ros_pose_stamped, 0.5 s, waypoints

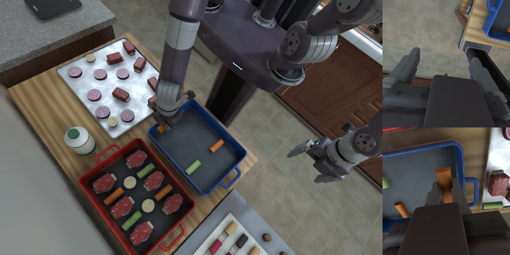R 415 27 104, 0 -1 -100, 4 -100 1, 23. L 216 446 231, 0 0 -100, 1 -100 0, 94. Base. Camera 638 256 774, -38 -21 -90, -72 67 15
right_pose: {position: {x: 0.4150, y: 0.0267, z: 0.1041}, orientation: {x: 1.000, y: 0.018, z: -0.002, w: 0.007}}
right_gripper: {position: 0.0229}
left_pose: {position: {x: 0.2163, y: 0.4458, z: 0.2307}, orientation: {x: 1.000, y: 0.006, z: -0.002, w: 0.000}}
left_gripper: {position: 0.0940}
base: {forward: 0.0000, left: 0.0000, turn_left: 0.000}

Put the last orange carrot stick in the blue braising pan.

right_pose: {position: {x: 0.4236, y: 0.1027, z: 0.0424}, orientation: {x: 1.000, y: 0.002, z: -0.001, w: 0.003}}
right_gripper: {position: 0.0199}
left_pose: {position: {x: 0.2162, y: 0.4459, z: 0.2307}, orientation: {x: 1.000, y: 0.006, z: -0.002, w: 0.001}}
base: {forward: 0.0001, left: 0.0000, turn_left: 0.000}
